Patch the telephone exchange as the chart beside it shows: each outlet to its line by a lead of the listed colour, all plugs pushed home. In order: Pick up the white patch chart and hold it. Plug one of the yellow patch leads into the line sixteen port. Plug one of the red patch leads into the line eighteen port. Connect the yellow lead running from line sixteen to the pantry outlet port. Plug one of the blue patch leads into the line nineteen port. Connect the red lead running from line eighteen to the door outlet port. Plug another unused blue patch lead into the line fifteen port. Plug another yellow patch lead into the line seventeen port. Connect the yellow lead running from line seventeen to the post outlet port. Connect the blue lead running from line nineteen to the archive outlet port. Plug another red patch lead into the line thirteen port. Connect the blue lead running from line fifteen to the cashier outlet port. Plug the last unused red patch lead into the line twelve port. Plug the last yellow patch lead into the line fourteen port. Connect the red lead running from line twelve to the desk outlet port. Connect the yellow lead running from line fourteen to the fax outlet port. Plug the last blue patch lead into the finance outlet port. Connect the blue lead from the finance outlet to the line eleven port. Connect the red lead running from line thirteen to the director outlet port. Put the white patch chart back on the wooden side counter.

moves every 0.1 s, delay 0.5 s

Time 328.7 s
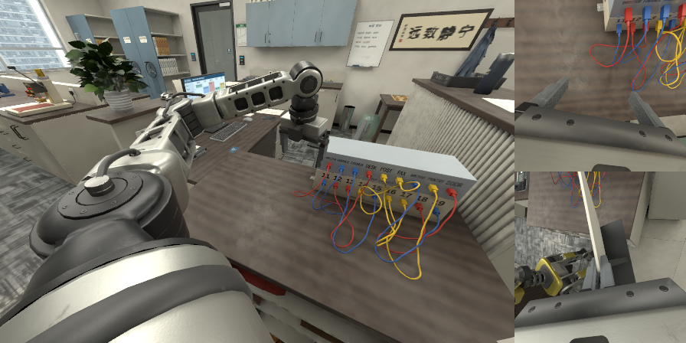C535 R631545222470581550594535500004e595513147 L534567362514598516573500432110e457534349 E555535

hold
hold
hold
B500500503
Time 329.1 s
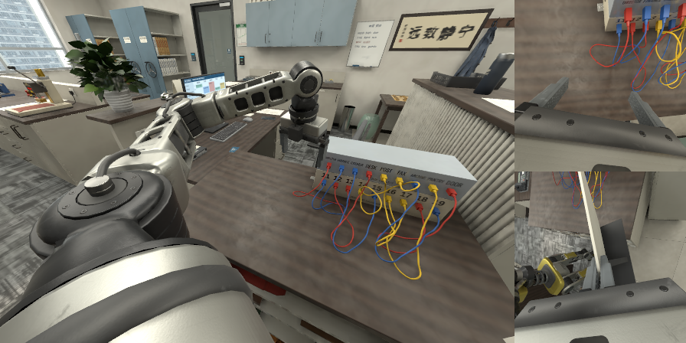C535 R631542222470582550594535500004e595512147 L534567362514598516573500432110e457534349 E555535

B500500513
B500500528
R499498502 L498500501 B500500542
B500500553
B500500562
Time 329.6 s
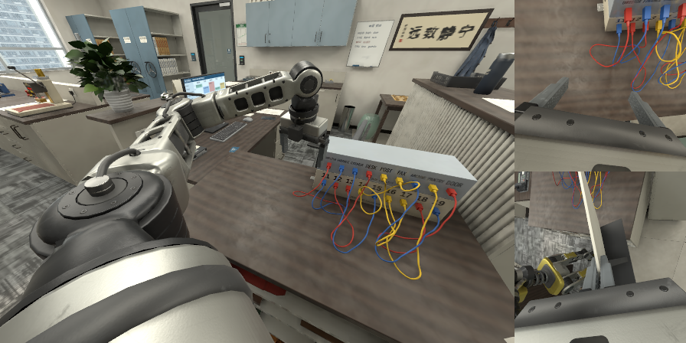C535 R631542222470581550594535500004e595512147 L534567362514598516573500432110e457534349 E555535

L499500500 B500500568
B500500571
R499498500 B500500571
B500500568
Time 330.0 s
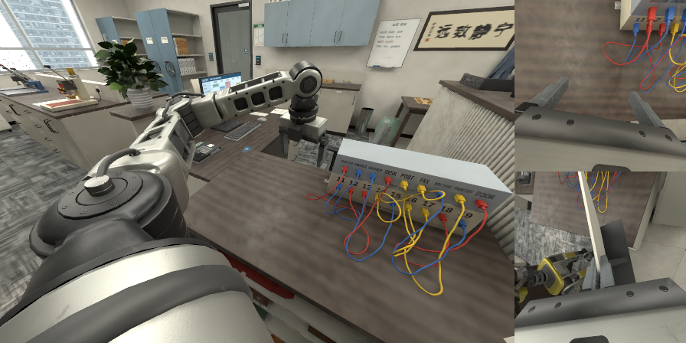C535 R631542223470582550594535500004e594512145 L534567363514598516573500432110e460534349 E555535

B500500562
B500500553
L500499500 B500500541
B500500527
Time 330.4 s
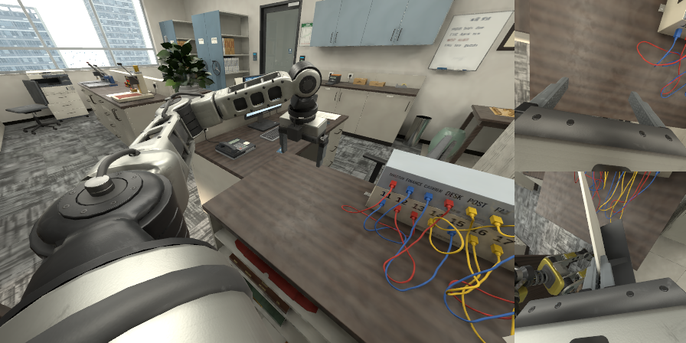C535 R631542223470581550594535500004e593512145 L534567363514598516573500432110e460534349 E555535

R500499498 L501499499 B500500513
L502500499
hold
R499498499
